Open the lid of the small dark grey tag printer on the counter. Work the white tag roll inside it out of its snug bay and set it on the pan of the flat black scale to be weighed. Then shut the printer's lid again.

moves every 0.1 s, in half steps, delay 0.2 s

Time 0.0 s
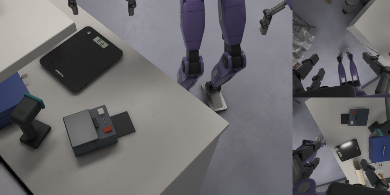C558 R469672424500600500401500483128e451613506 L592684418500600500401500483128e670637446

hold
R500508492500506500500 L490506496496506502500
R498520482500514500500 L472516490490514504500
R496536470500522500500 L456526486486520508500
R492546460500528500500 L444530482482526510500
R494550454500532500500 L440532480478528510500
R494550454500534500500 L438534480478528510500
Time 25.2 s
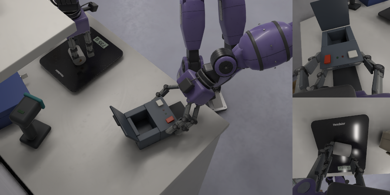C558 R440742450500600500453500588055e438675534 L511751389432564464453500588109e628681434

R500498500
R500482500 L500500498
R502458498
R504436492
R508424484
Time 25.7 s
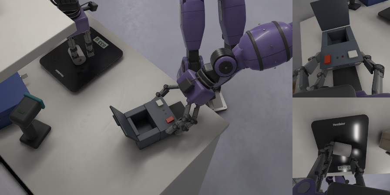C558 R439742450500600500454500589055e438675535 L511751389432564464453500588109e628681434

R518422462500500502500
R528430440
R534440422500500502500
R538450414500500502500
R542466408500500502497
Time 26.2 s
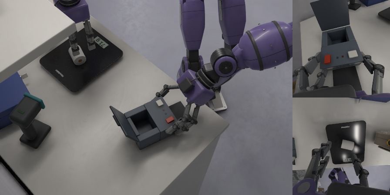C558 R443722442499600499454501589074e436668526 L511751389432564464453500588109e628681434

R544478406498500502500
R544488404
R544496402496498502495e522428406
R544500402
R546502402498500502500
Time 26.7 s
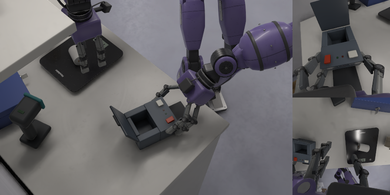C558 R455713417498600499454500589073e436655500 L511751389432564464453500588109e628681434

R544500402496500504500
R544500404496500504497
R542506408496500502500e582438406
R538518416
R524540448
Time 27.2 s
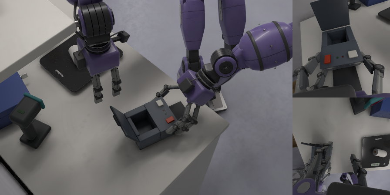C558 R467713391494600499453499588066e453629471 L511751389432564464453500588110e628681434

R512552480 L498504500500500500518
R518538508496500500500
R534516520
R546500524496500504500
R550500528494500510500 L500502500
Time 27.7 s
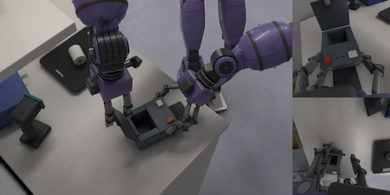C558 R474722380494600497453499588066e465626457 L511751389432564464453500588110e628681434

R552504528492500518500
R550512528490500522500
R552526528492500516500
R552540528 L502498500
R542546524502500498500 L512488506
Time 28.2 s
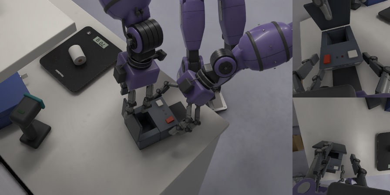C558 R487723387481598490454500589066e466621459 L511751389432564464453500588128e628681434

R532546518504500492500 L526474512
R524540512506500488500 L538464520
R516532508506500486500 L544456524
R514512508506500486500 L546446524
R516492508506500486484 L544436524
